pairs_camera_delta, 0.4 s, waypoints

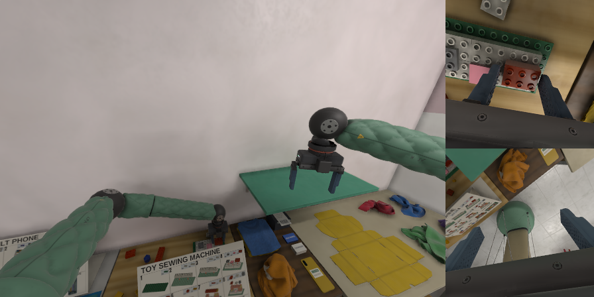R 290 126 486, 0 94 35, 99 6 -16, 110. L -27 544 884, 0 93 36, 98 -7 18, 56. Base. Camera 872, 0 -93 -36

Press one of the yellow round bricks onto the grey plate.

R: position x=-1 y=+0 z=-1 rotation rx=+0.1 ry=+0.0 rz=+0.0 | L: position x=+0 y=-10 z=-4 rotation rx=-0.3 ry=+0.2 rz=-0.1 grip=+6 | base forward=+0 left=+0 turn_left=+0.0
